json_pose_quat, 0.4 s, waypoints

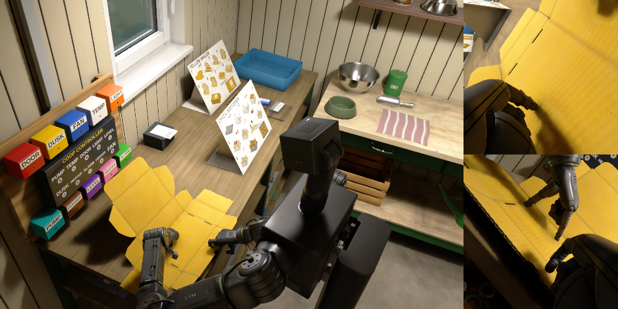R 345 -28 11, 24 10 -97, 89 38 26, 32, tips 13 9 91, 13 70 92, 5 37 63, -9 34 56, -18 33 50. L 505 70 11, 18 2 -98, -14 99 0, 61, tips 13 11 103, 13 -89 104, 5 -37 63, -9 -34 56, -18 -33 50. Base. Camera -116 712 1210, 39 -66 -64, -83 -55 6
{"right": {"position": [0.345, -0.028, 0.011], "rotation": [0.072, 0.547, 0.827, 0.110], "gripper": 0.032, "thumb": [0.013, 0.009, 0.091], "index": [0.013, 0.070, 0.092], "middle": [0.005, 0.037, 0.063], "ring": [-0.009, 0.034, 0.056], "little": [-0.018, 0.033, 0.050]}, "left": {"position": [0.505, 0.070, 0.011], "rotation": [0.092, -0.068, 0.993, 0.005], "gripper": 0.061, "thumb": [0.013, 0.011, 0.103], "index": [0.013, -0.089, 0.104], "middle": [0.005, -0.037, 0.063], "ring": [-0.009, -0.034, 0.056], "little": [-0.018, -0.033, 0.050]}, "base": [0.000, 0.000, 0.000]}

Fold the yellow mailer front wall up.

{"right": {"position": [0.375, -0.032, 0.011], "rotation": [0.069, 0.531, 0.837, 0.110], "index": [0.013, 0.069, 0.092], "middle": [0.005, 0.036, 0.063], "ring": [-0.009, 0.034, 0.055]}, "left": {"position": [0.503, 0.072, 0.001], "rotation": [0.086, -0.069, 0.994, 0.006], "gripper": 0.046, "thumb": [0.023, -0.003, 0.106], "index": [0.016, -0.075, 0.107], "ring": [-0.009, -0.033, 0.056], "little": [-0.017, -0.033, 0.050]}}
